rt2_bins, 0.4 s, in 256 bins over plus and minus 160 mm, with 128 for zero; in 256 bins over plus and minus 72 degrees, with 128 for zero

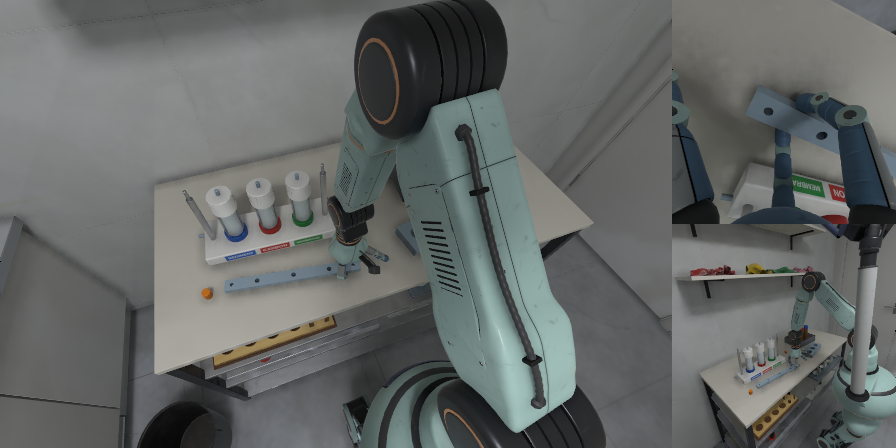R 376 39 24, 0 0 -100, 16 99 0, 86, tips 0 -105 134, 21 10 148, -22 11 148. Base. Head -19 55. Camera 38 186 747, 54 -19 -82, -33 -95 0

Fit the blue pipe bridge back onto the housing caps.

0 128 123 144 128 128 129 129 128 128 128 128 129 128 129 128 127 128 128 128 128 128
